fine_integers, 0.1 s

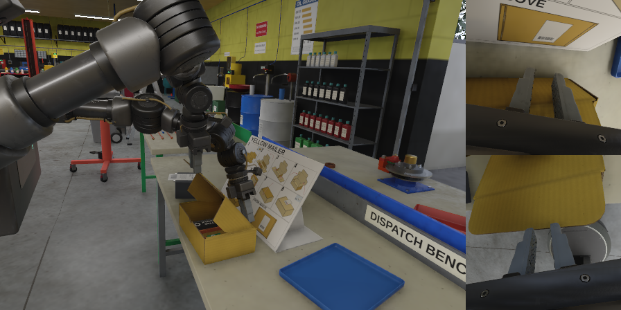R 524 -36 1062, 12 26 -96, 4 -97 -26, 20. L 706 -34 870, 17 -34 -92, -6 -94 34, 24. Base. Camera 269 -794 1327, 42 86 -28, 90 -43 5
52444,-3604,106230,-28753,-412,-1814,1984,70626,-3399,87023,27815,-414,2503,2385,0,0,0

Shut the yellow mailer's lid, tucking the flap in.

51671,-3716,105098,-28634,-538,-2817,1985,69805,-4670,87001,27824,-293,2522,2385,-1,0,1
